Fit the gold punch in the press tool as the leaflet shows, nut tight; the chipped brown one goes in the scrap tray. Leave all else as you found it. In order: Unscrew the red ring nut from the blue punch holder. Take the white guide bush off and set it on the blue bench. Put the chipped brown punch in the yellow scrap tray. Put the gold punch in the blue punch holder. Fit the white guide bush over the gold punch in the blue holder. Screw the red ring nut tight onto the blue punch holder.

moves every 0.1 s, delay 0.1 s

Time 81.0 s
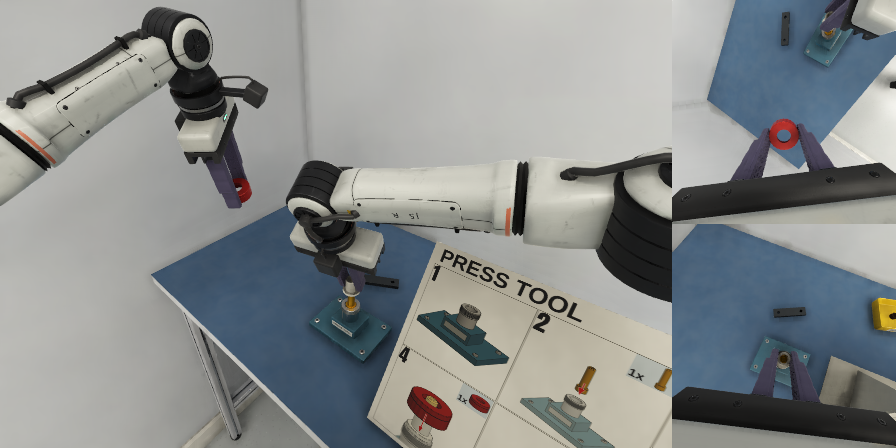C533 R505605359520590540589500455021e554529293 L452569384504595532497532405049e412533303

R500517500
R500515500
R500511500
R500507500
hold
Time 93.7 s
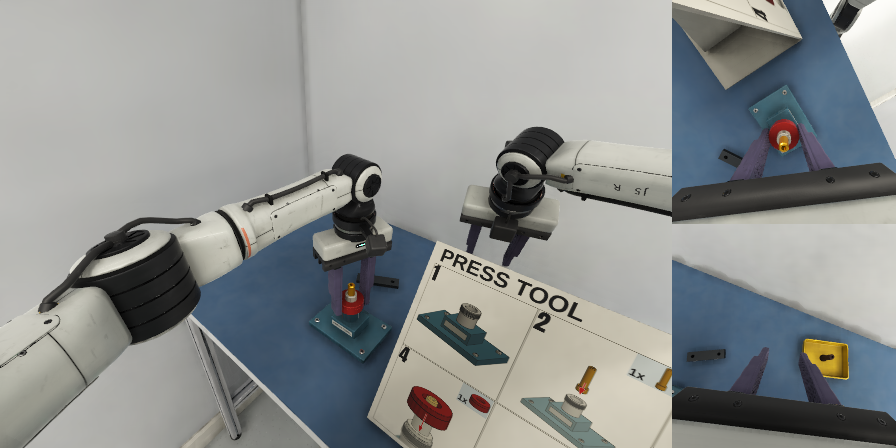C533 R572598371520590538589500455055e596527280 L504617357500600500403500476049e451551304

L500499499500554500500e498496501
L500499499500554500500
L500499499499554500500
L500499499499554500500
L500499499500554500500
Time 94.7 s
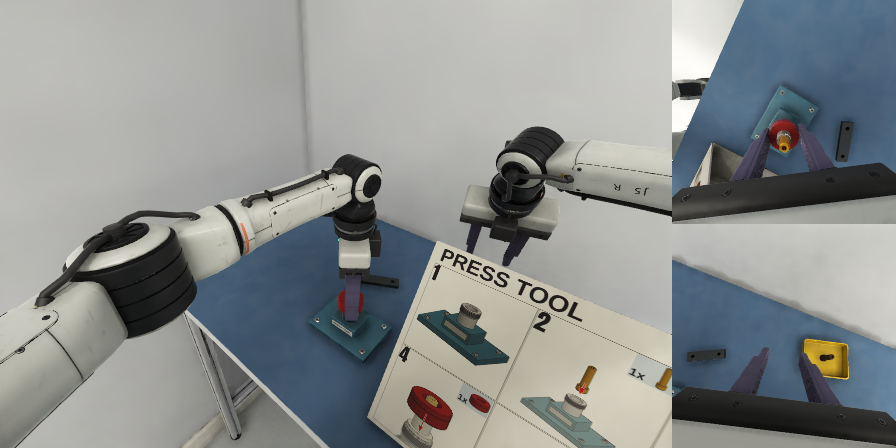C533 R572598371520590538589500455055e596527280 L505617357500600500524500597049e451549305

L500499500500554500500
L500499500500554500500e500495501
L500499500500554500500
L500499500500553500500
L500499500500553500500
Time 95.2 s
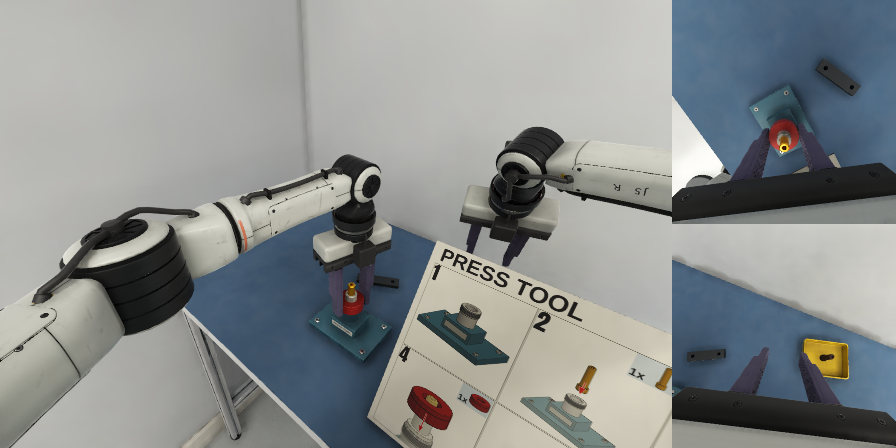C533 R572598371520590538589500455055e596527280 L505617357500600500595500530049e451548305

L500499500500554500514
L500499500500554500511
L500499500500550500500
L500500500500531500500
L500501500500511500500
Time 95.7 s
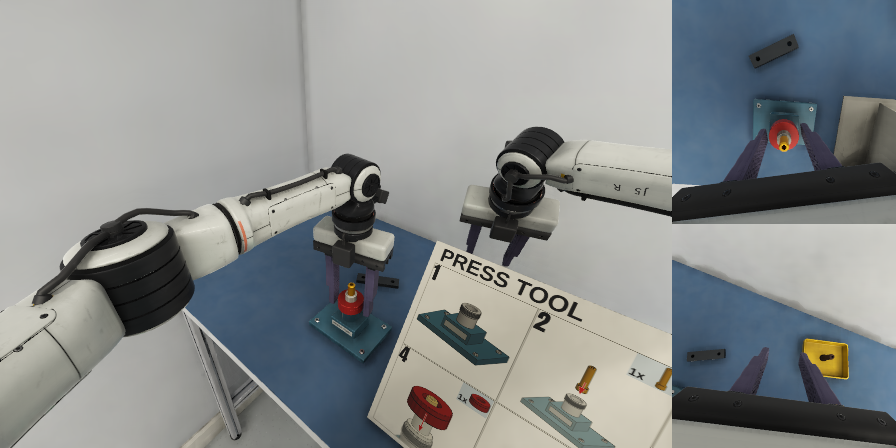C533 R572598371520590538589500455055e596527280 L505617358500600500584500445060e451549305

hold
hold
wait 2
L500500500500477500500e501497501
L500500500500454500500
L500499500500447500500
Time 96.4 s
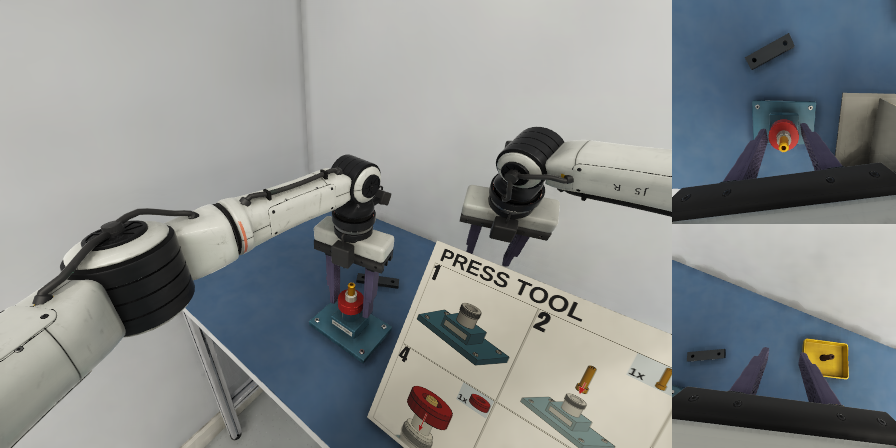C533 R572598371520590538589500455055e596527280 L505617358500600500594500465060e451548305

L499500500500446500500
L500500500500446500500e502499501
L500500500500446500500
L501500500500446500500
L500500499499446500500
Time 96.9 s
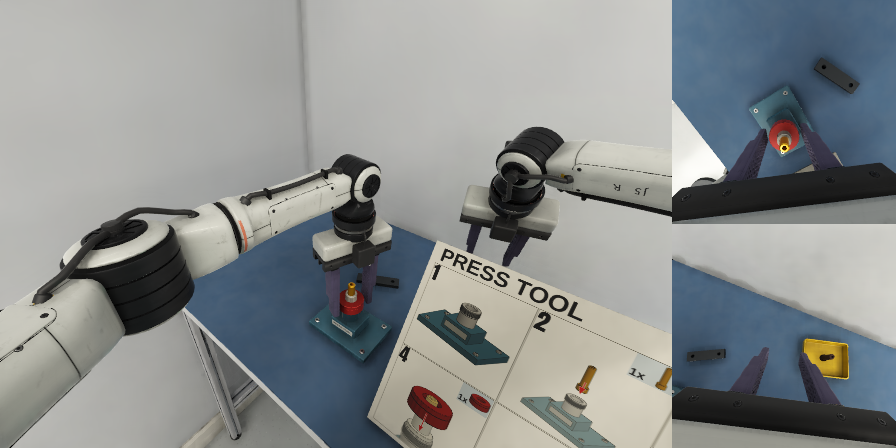C533 R572598371520590538589500455055e596527280 L505617358500600501578500562060e451549305

L500500500500447500500
L500500500500447500500e499499500
L499500500500446500500
L499500500500446500500
L500501499499446500500
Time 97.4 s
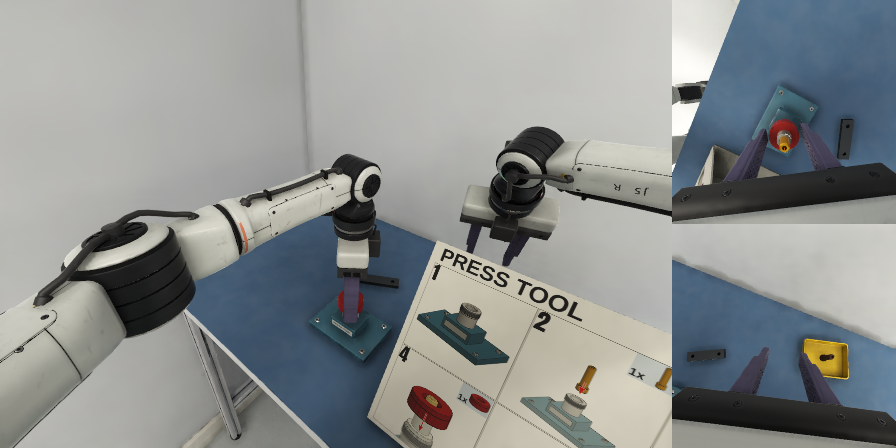C533 R572598371520590538589500455055e596527280 L504617358500600501487499599060e451550305

L500500500499446500500
L501500500500447500500e501499500
L500500500500447500500
L500499500500446500500
L500500500500446500500
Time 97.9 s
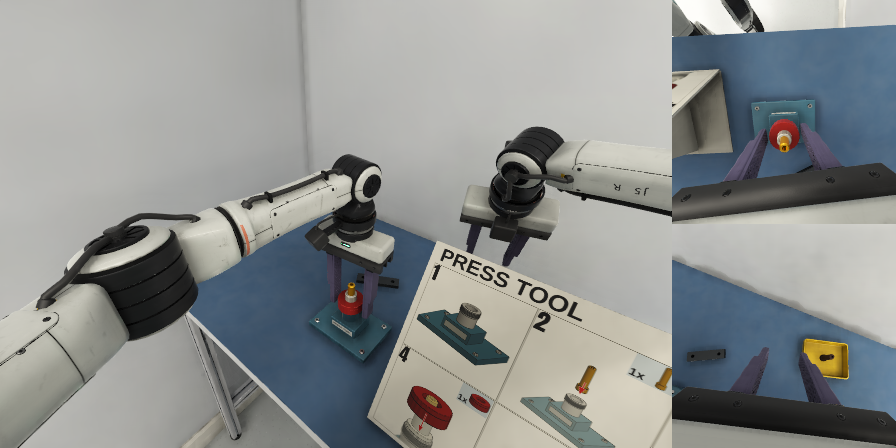C533 R572598371520590538589500455055e596527280 L505617358500600500408500540060e451550304

L500500500500447500500e499500500
L500500499500447500500
L500500500500446500500
L500500500500446500500
L500500500500446500500
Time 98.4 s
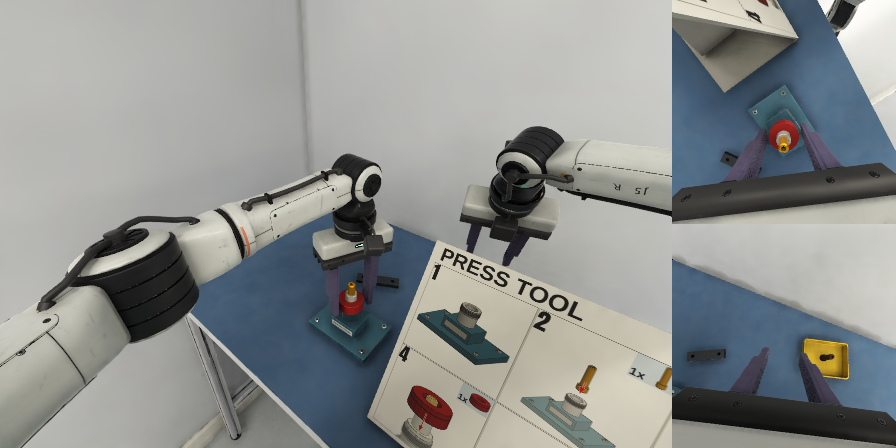C533 R572598371520590538589500455055e596527280 L505617357500600500418500442060e452551304

L500500500500446500500e498499499
L500500500500446500500
L500500500500447500460
L500501500500447500460
L500500500500450500460
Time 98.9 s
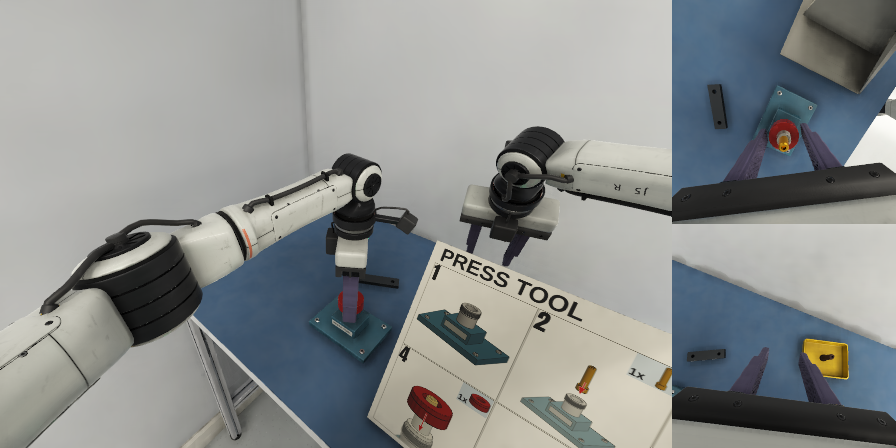C533 R572598371520590538589500455055e596527280 L504617357500600500507500400060e452552304

L501500500500469500500
L500500500500493500460
L500500500500521500490
L500500500500544500490e497496500
L500500500500553499490
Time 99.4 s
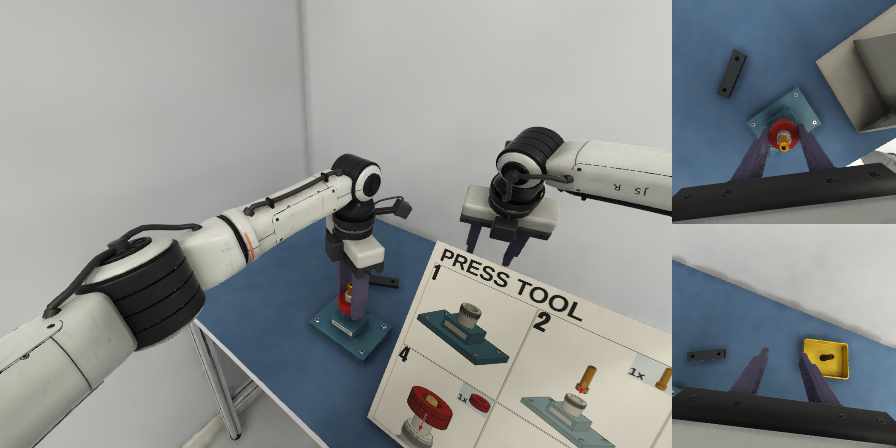C533 R572598371520590538589500455055e596527280 L504617357500600500522500402049e452552304

L500500500500554500500
L500500500500554500500
L500500499500554500500
L500500499500554500500e498496501
L500500499500553500500
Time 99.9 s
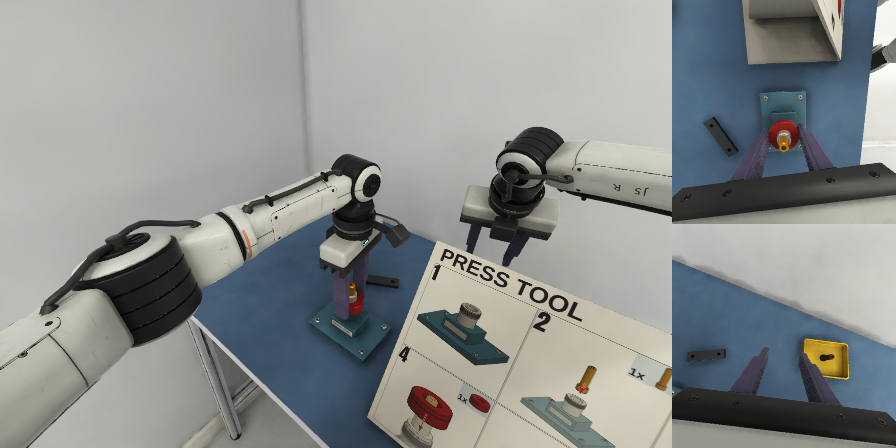C533 R572598371520590538589500455055e596527280 L504617357500600500427500431049e451551304

L500500499500553500500
L500500499500554500500
L500500499500554500500
L500500499500554500500
L500500499500554500500e498496501
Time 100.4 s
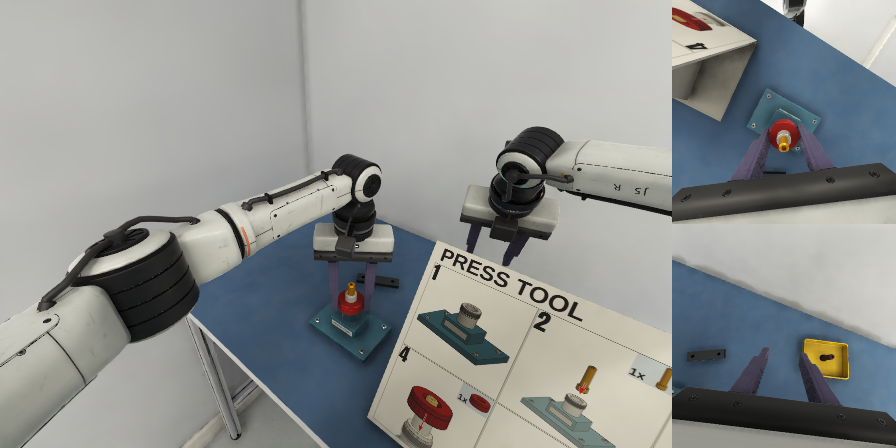C533 R572598371520590538589500455055e596527280 L505617358500600500401500516049e451551304

L500500499499554500500
L500500499499554500500
L500500499500553500500
L500500499500553500500
L500500499500554500500
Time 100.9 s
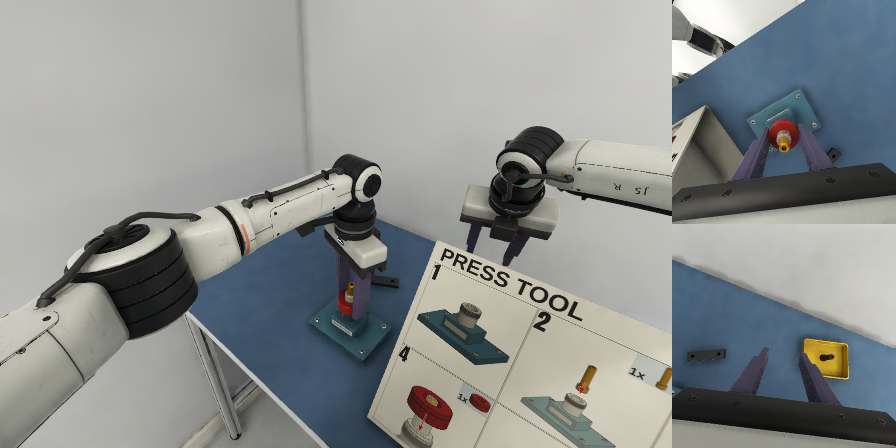C533 R572598371520590538589500455055e596527280 L505617357500600500473500596049e451550304

L500500499500554500500e499496501
L500500500500554500500
L500500500500554500500
L500500500500554500500
L500500500500553500500
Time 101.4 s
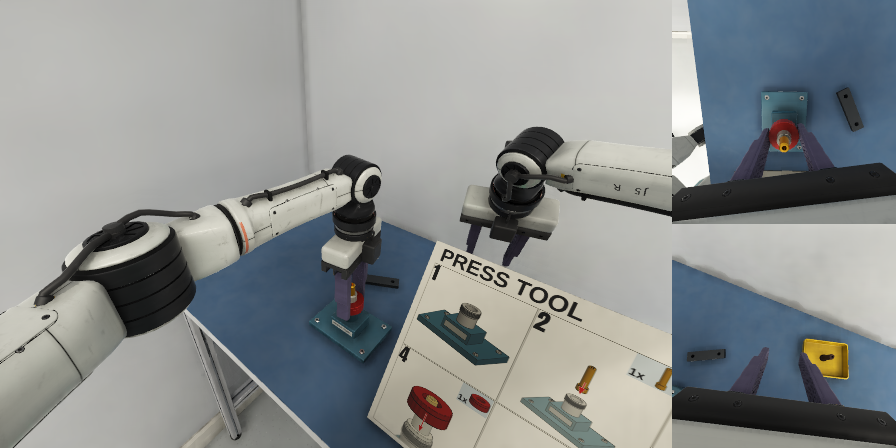C533 R572598371520590538589500455055e596527280 L505617357500600500561500579049e451549305

L500500500500553500500
L500500500500554500500e501496501
L500500500500554500514
L500500500500554500511
L500500500500550500500
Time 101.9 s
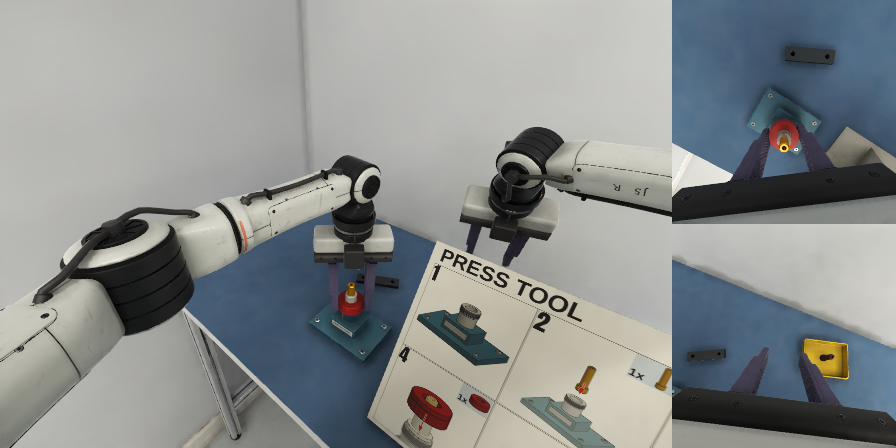C533 R572598371520590538589500455055e596527280 L505617357500600500598500479049e451549305

L500500500500531500500
hold
hold
L500500500500500500500
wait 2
L500500500500477500500
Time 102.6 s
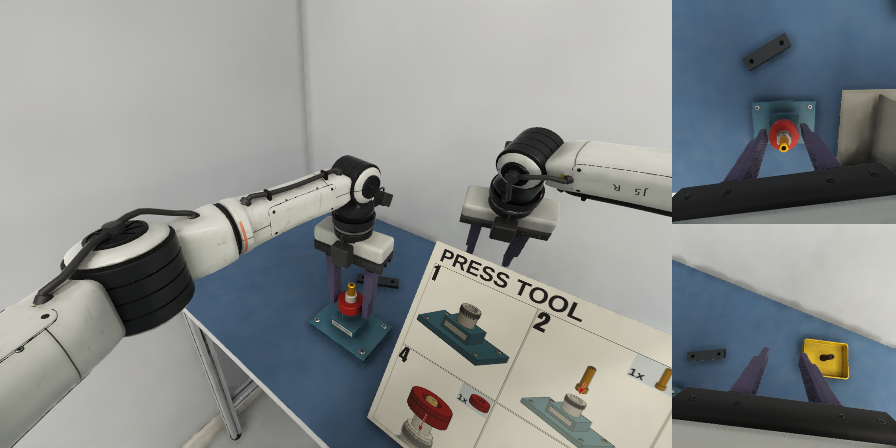C533 R572598371520590538589500455055e596527280 L505617357500600500583500444060e451549305

L500500500500454500500e501498501
L500500500500447500500
L500500500500447500500
L500500500500446500500
L499500500500446500500
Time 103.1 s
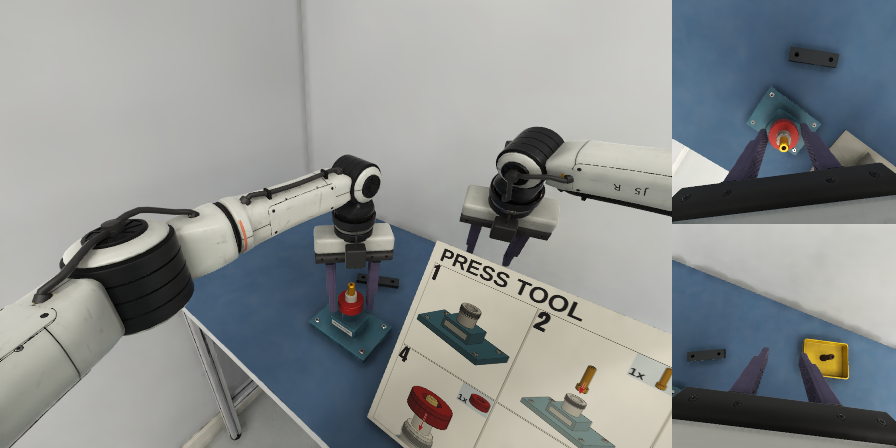C533 R572598371520590538589500455055e596527280 L505617357500600500597500526060e451549305

L500500500500446500500
L500500500500446500500e502499501
L501500499500447500500
L500500500500447500500
L500501500499446500500
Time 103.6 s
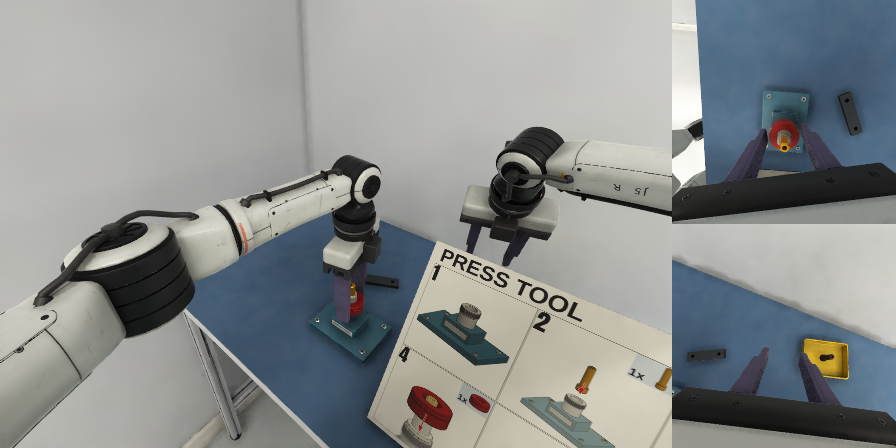C533 R572598371520590538589500455055e596527280 L505617357500600501528499596060e451550305

L500500500499446500500e503498500
L500500500500447500500
L500500500500447500500
L500500500500446500500
L499500500500446500500
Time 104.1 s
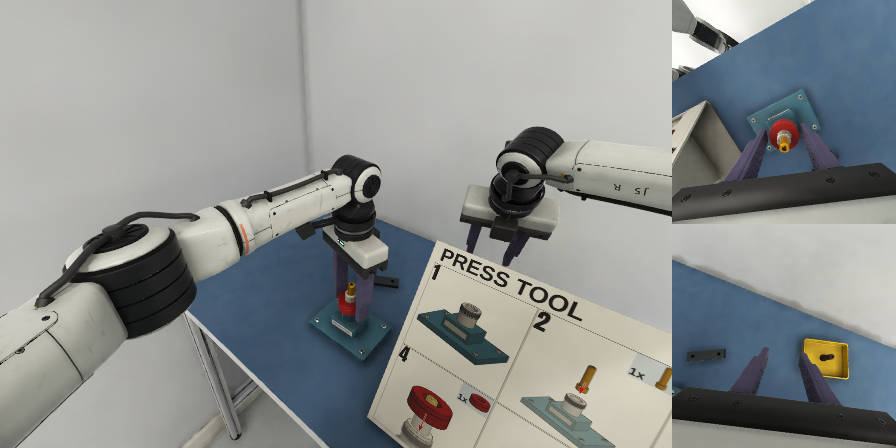C533 R572598371520590538589500455055e596527280 L505617357500600500432500574060e451550304

L500500499500446500500
L500500500500446500500e500499500
L501500500500447500500
L500500501500447500500
L499500500500446500500
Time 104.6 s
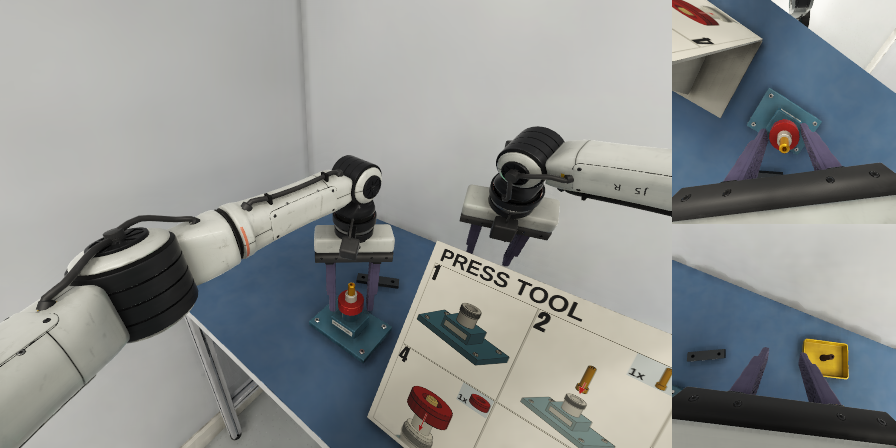C533 R572598371520590538589500455055e596527280 L505617357500600500401500490060e451551304

L500500500500446500500
L500500500500447500500e500498500
L500500499500447499500
L500500500500446499500
L500500500500446500460
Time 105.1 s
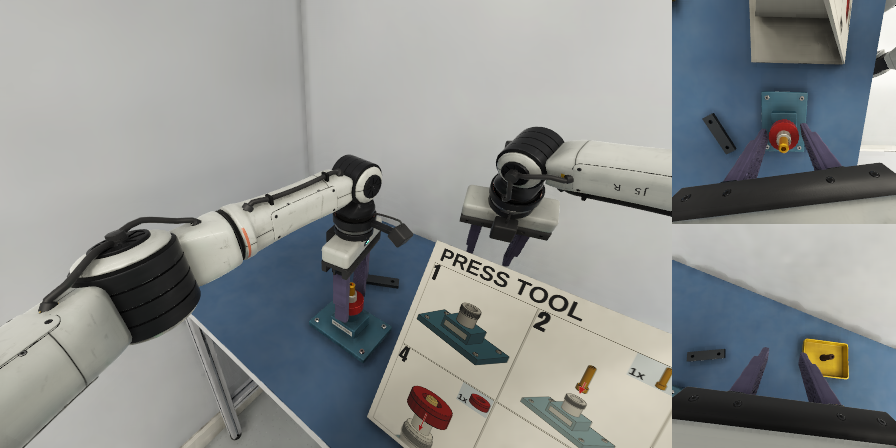C533 R572598371520590538589500455055e596527280 L505617357500600500467500406060e451552304

L500500500500446500460
L500500500500450500460
L500500500500469500500
L500500500500493500460
L500500500500522500490e499496501
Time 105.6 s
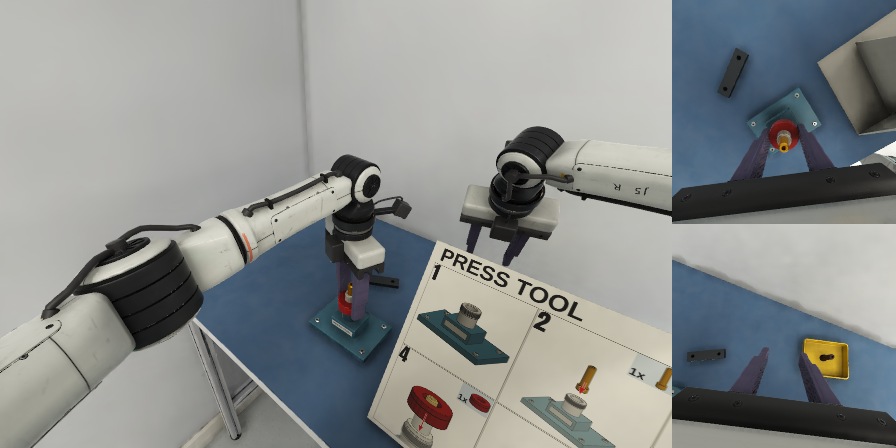C533 R572598371520590538589500455055e596527280 L505617357500600500543500410049e452553304

L500500500500544500490
L500500500500552500490
L500500500500554500500
L500500500500554500500
L500500500500554500500e499497500
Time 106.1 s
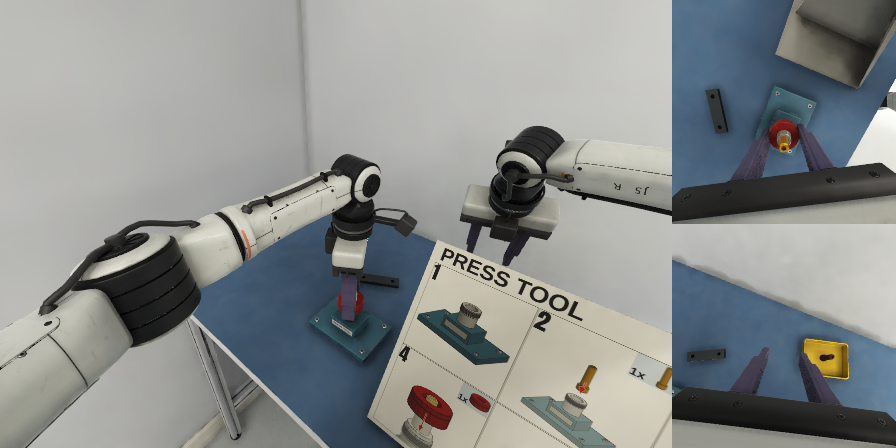C533 R572598371520590538589500455055e596527280 L504617358500600500461500408049e451552304

L500500499500554500500
L500500499500554500500
L500500499500554500500
L500500499500553500500e500496501
L500500499500553500500
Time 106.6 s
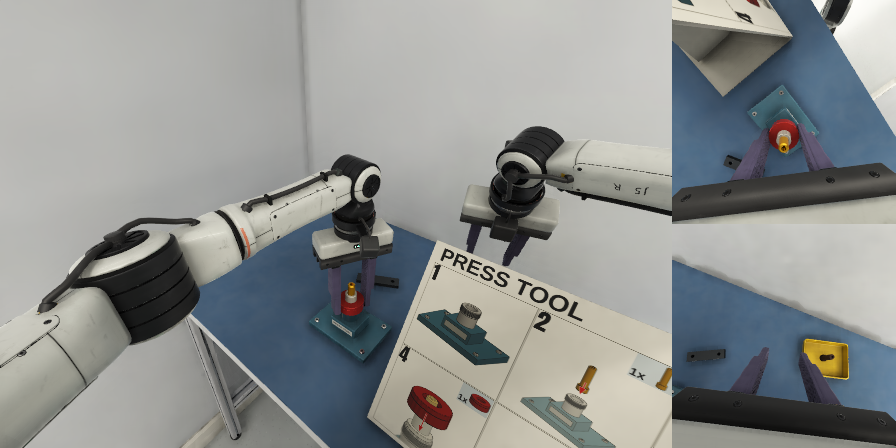C533 R572598371520590538589500455055e596527280 L504617357500600500401500486049e451550304

L500500499500554500500
L500500499500554500500
L500500499500554500500
L500500499500554500500
L500500499500554500500e499496501
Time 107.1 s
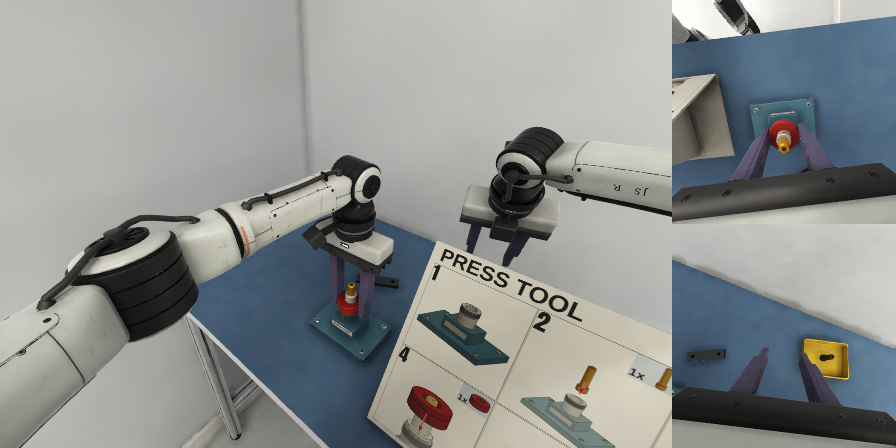C533 R572598371520590538589500455055e596527280 L505617357500600500437500578049e451550304

L500500499500554500500
L500500499500554500500
L500500500500554500500
L500500500500554500500
L500500500500553500500
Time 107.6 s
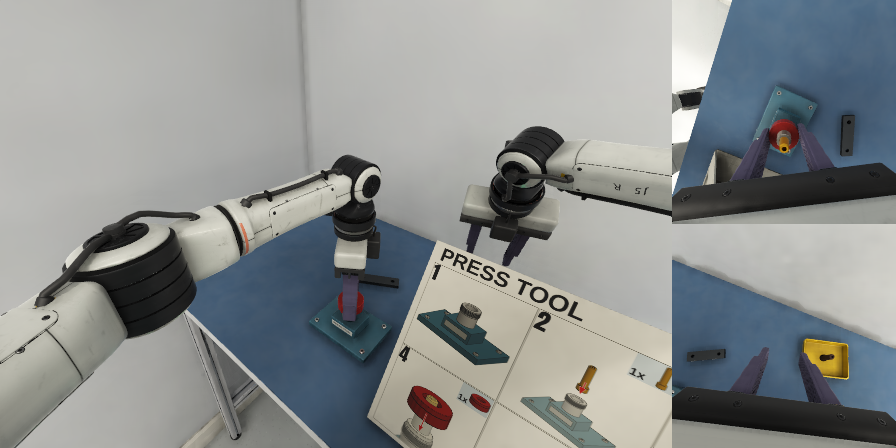C533 R572598371520590538589500455055e596527280 L505617358500600500534500594049e451549305

L500500500500553500500e499497500
L500500500500554500500
L500500500500554500500
L500500500500554500500
L500500500500554500514
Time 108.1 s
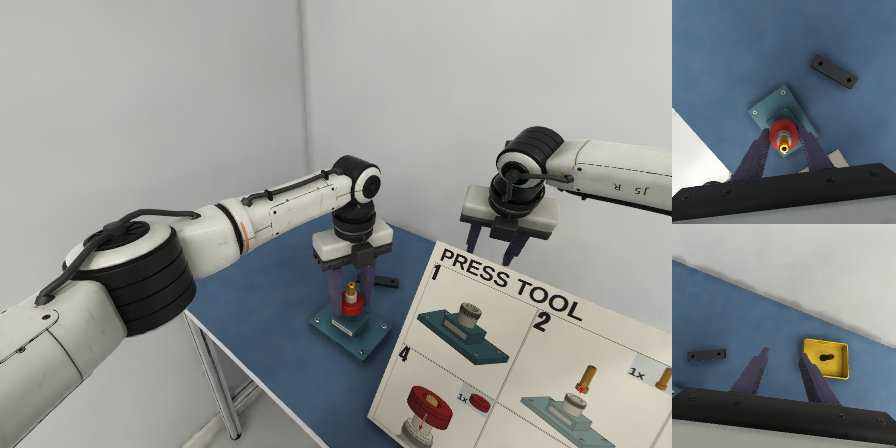C533 R572598371520590538589500455055e596527280 L505617357500600500598500519049e451549305

L500500500500554500511e499497500
L500500500500550500500
L500500500500531500500
hold
L500500500500501500500
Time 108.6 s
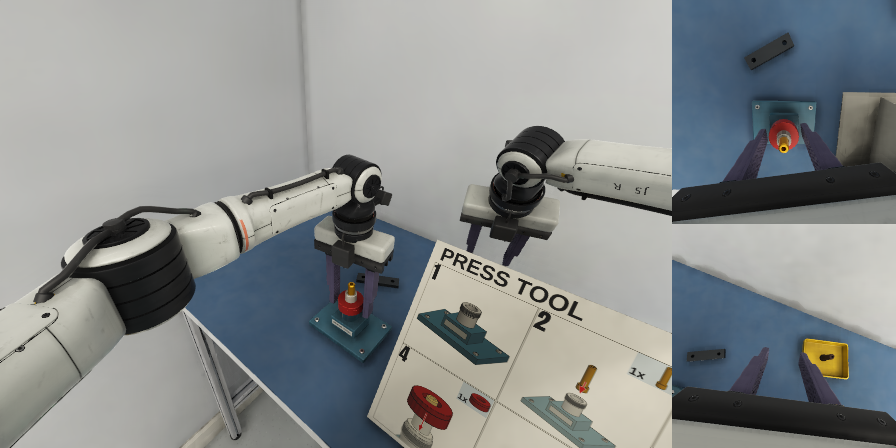C533 R572598371520590538589500455055e596527280 L505617357500600500583500444060e451548305

hold
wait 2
L500500500500477500500
L500500500500455500500
L500501500500448500500e500500500
L500500500500447500500
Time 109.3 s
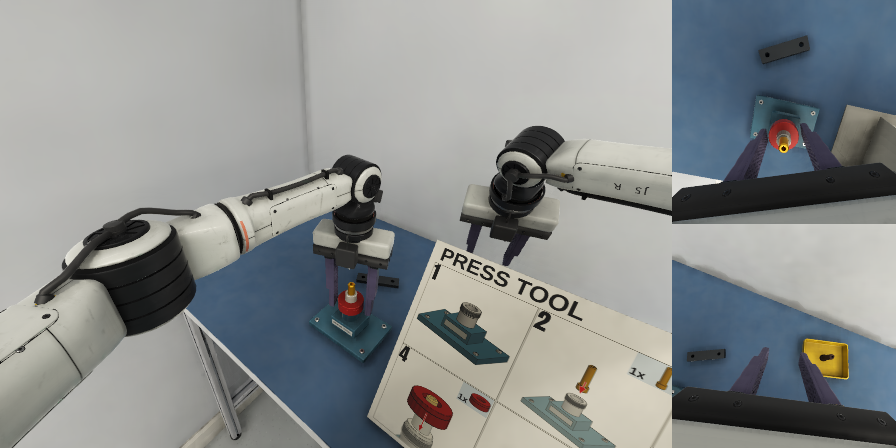C533 R572598371520590538589500455055e596527280 L505617357500600500599500484060e451549305

L500500500500447500500
L500500500500447500500
L500500500500447500500e499500500
L499500500500447500500
L499500500500447500500
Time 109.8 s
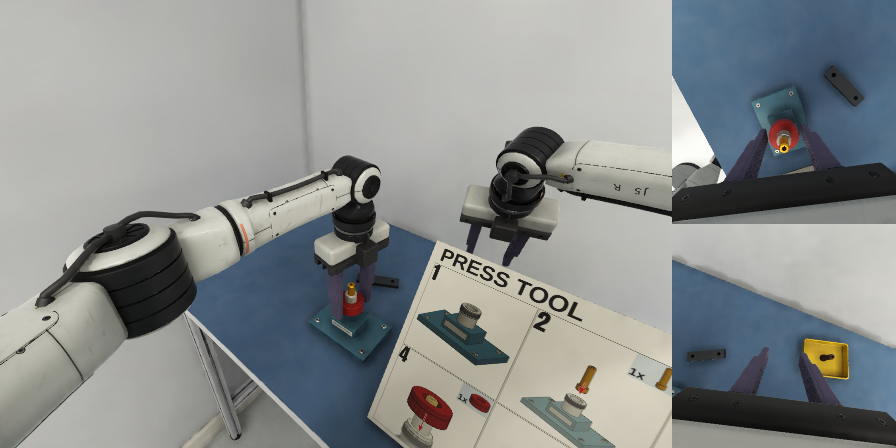C533 R572598371520590538589500455055e596527280 L505618357500600500566500576060e451549305

L500501500500447500500
L501500500500447500500e503498501
L501500500500447500500
L500500500500447500500
L499501499499447500500
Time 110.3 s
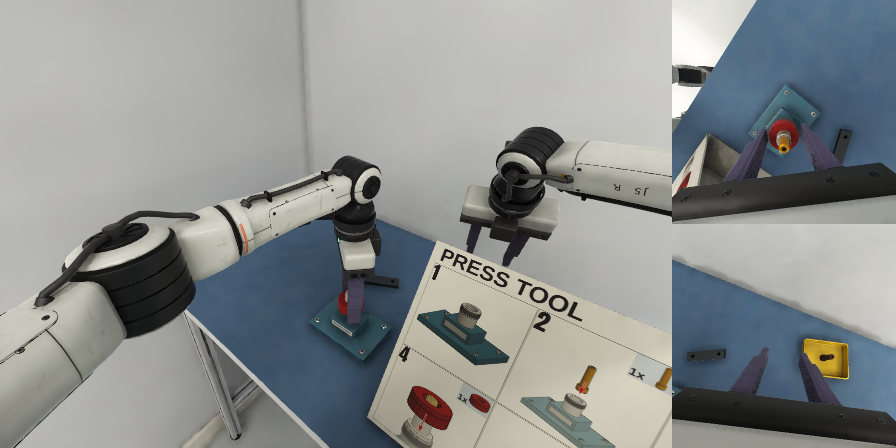C533 R572598371520590538589500455055e596527280 L505618358500600501470499595060e451550305

L500500500499447500500
L500500500500447500500e501498501
L500500500500447500500
L500499500500447500500
L500500500500447500500
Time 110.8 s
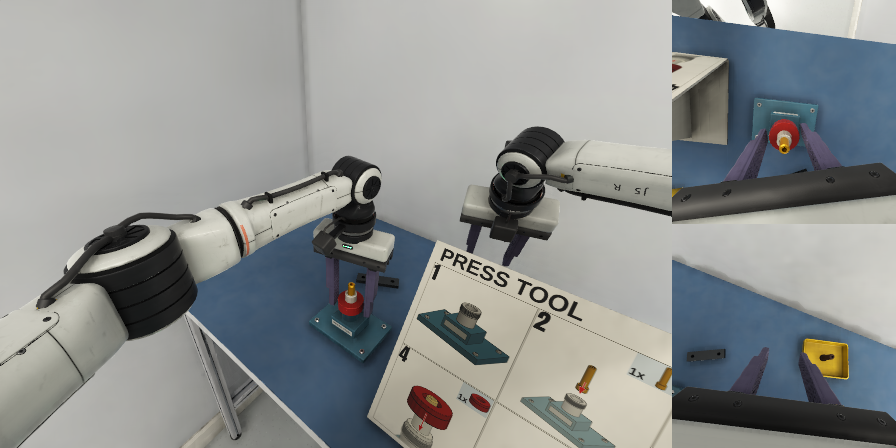C533 R572598371520590538589500455055e596527280 L505617358500600500403500525060e451550304

L500500500500447500500
L500500500500447500500
L500500500500447500500e501500500
L500500500500447500500
L500500500500447500500
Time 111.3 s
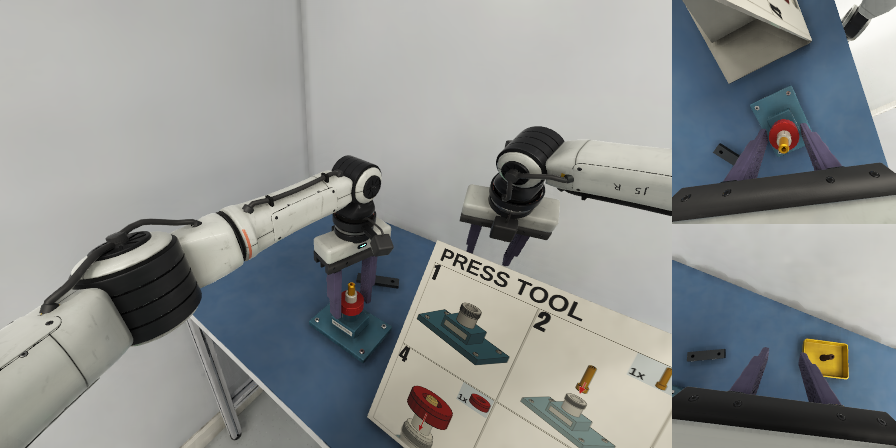C533 R572598371520590538589500455055e596527280 L504618358500600500428500431060e452551304

L500501499500448500500
L500500499500448500460e498500500
L500500500500447500460
L500499501500450500460
L500500500500469500500
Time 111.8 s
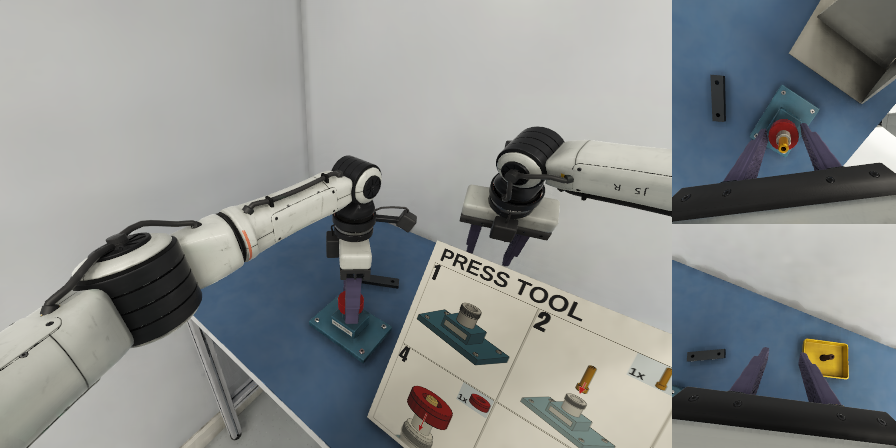C533 R572598371520590538589500455055e596527280 L505618357500600500520500402060e452552304

L500500500501494500460
L500500500501522500490
L500500500500544500490
L500500500500553500490
L500500500500555500500e498496500
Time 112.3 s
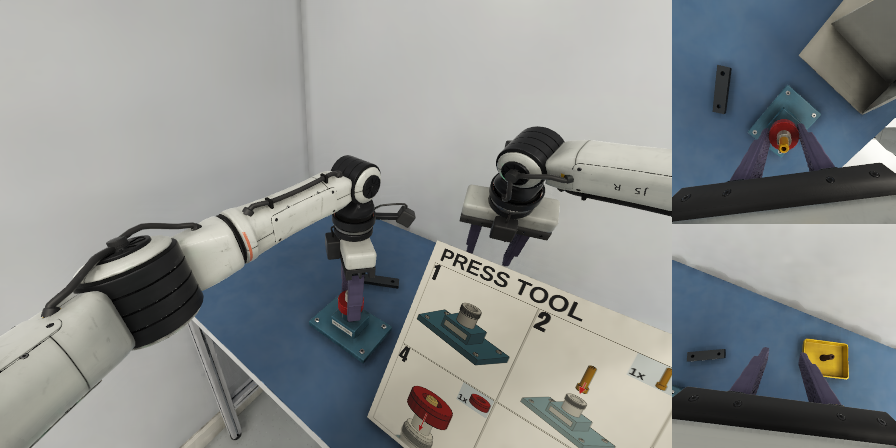C533 R572598371520590538589500455055e596527280 L504618358500600500493500400049e452552304

L500500500500555500500
L500500500500555500500
L500500500500555500500
L500500500500554500500
L500500499500554500500e498496501
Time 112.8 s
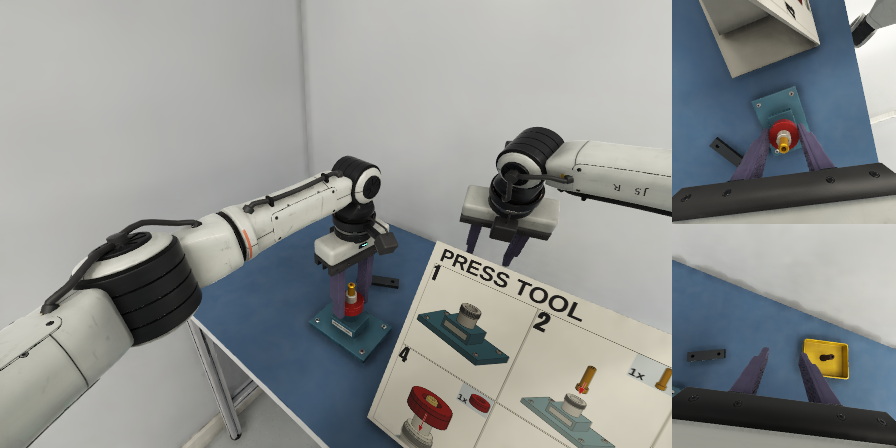C533 R572598371520590538589500455055e596527280 L504618358500600500410500456049e452551304

L500500499500555500500
L500500499500555500500
L500500499500555500500
L500500499500555500500
L500500499500554500500
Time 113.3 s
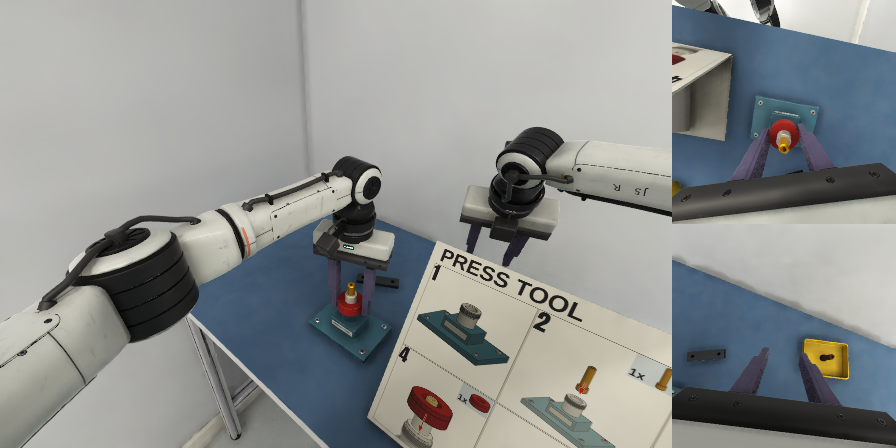C533 R572598371520590538589500455055e596527280 L505618357500600500417500556049e451551304

L500500499500554500500e500495502
L500500500500555500500
L500500500500555500500
L500500500500555500500
L500500500500555500500
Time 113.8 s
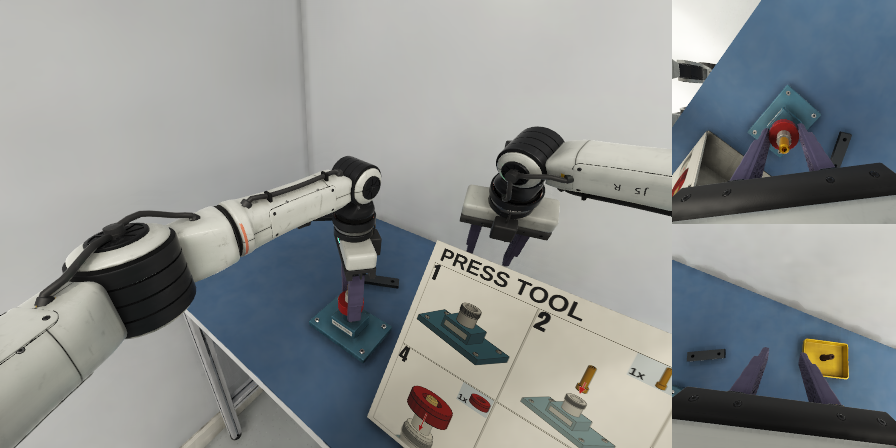C533 R572598371520590538589500455055e596527280 L505618358500600500506500600049e451549305

L500500500500556500500
L498500500500556500500
L499500500501557500500e499497502
L499500500500556501500
L500500499500557501500
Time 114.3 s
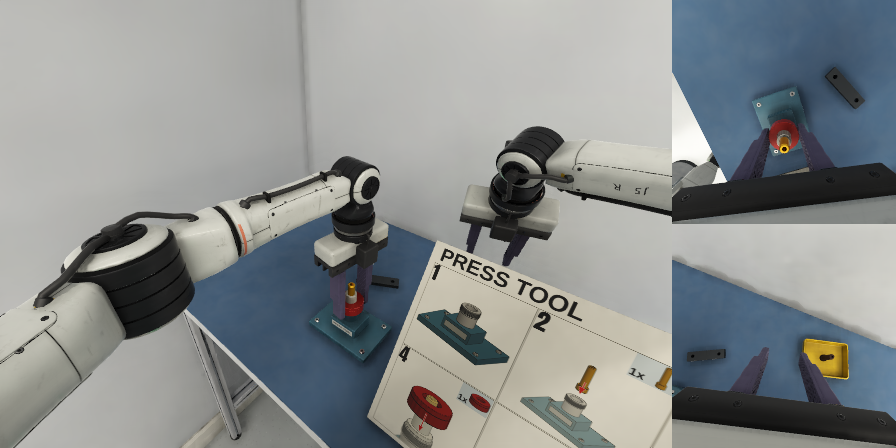C533 R572598371520590538589500455055e596527280 L504618358500600500589500546049e451549305

L500500499500556500500
L500500499499553500500
L500500500500533500500
L500500500500513500500
hold
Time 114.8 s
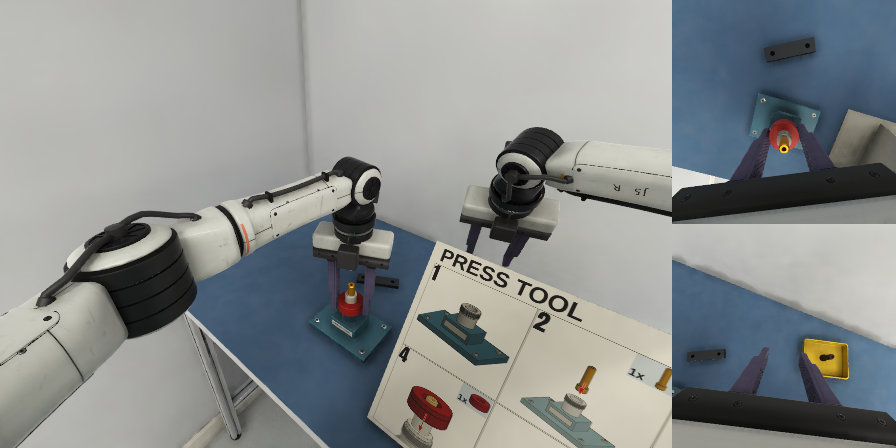C533 R572598371520590538589500455055e596527280 L505618357500600500595500468049e451549304

hold
L500500500500507500500
L500500500500513500500e501497501
L500500500500510500500
hold
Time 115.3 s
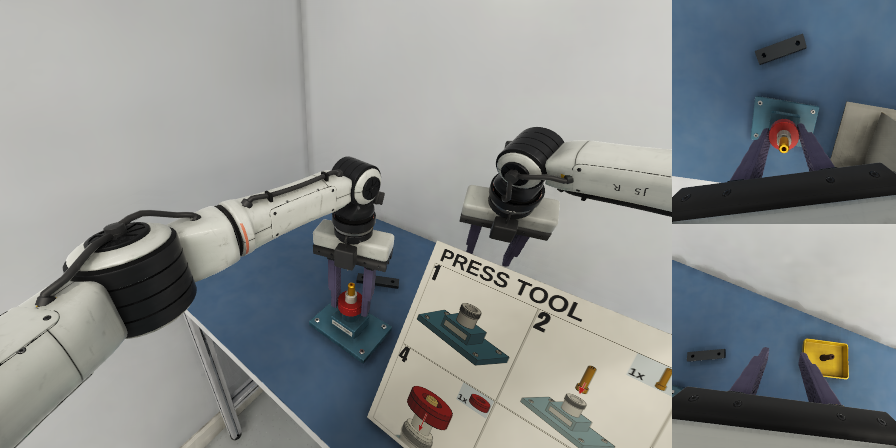C533 R572598371520590538589500455055e596527280 L504618357500600500591500458049e451548305

hold
L500500501500502500517
hold
hold
hold
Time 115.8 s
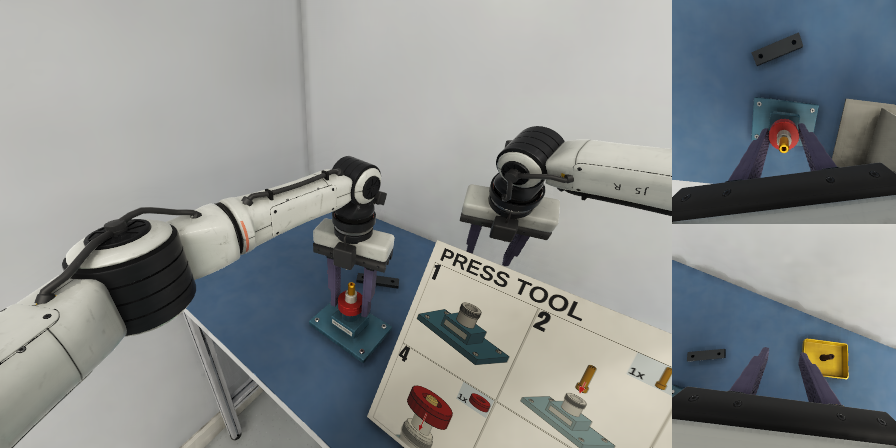C533 R572598371520590538589500455055e596527280 L504618358500600500590500456066e451548305

L500498500
L500488499
L500477499
L500471500
L500469499500499500514
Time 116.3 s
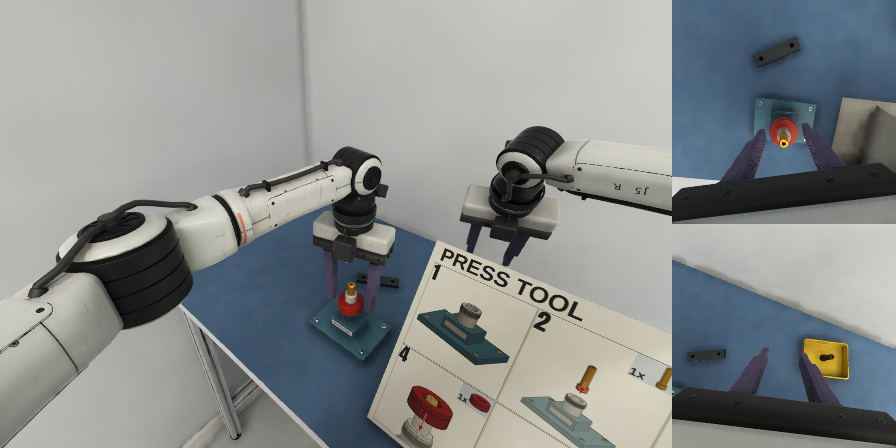C533 R572598371520590538589500455055e596527280 L504611357500600500589500455066e451544305

L498469495502496499500
L494471490503493497500e471487505
L491477485504490496500e461491503
L490483482505487495500
L490486480505486495500
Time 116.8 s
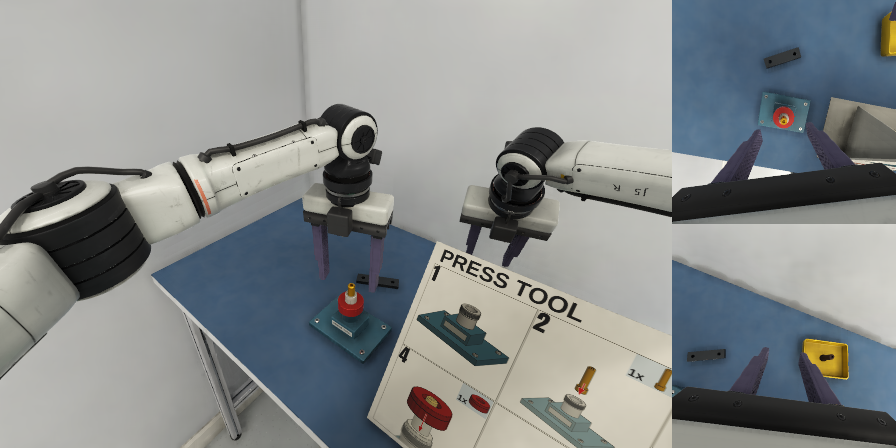C533 R572598371520590538589500455055e596527280 L502595352504600506594498467080e435538307

L490486480505486495500
L490488480505486495500
L490489481505486495500
L492490485504489496500
L494493489502492497500
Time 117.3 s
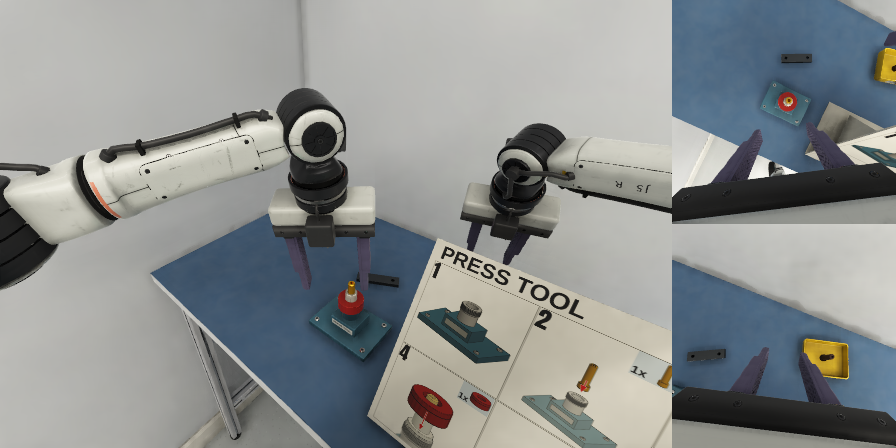C533 R572597371520590538589500455055e596527280 L496588342511597520599490492080e418537305

L497497494
L499499498500499500500
hold
hold
hold
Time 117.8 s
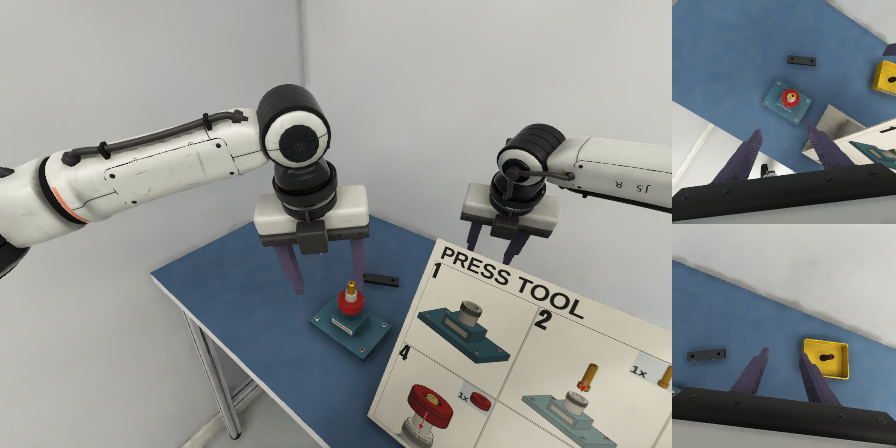C533 R572597371520590538589500455055e596527280 L495586340512597522599489497080e416537304

hold
hold
hold
hold
hold
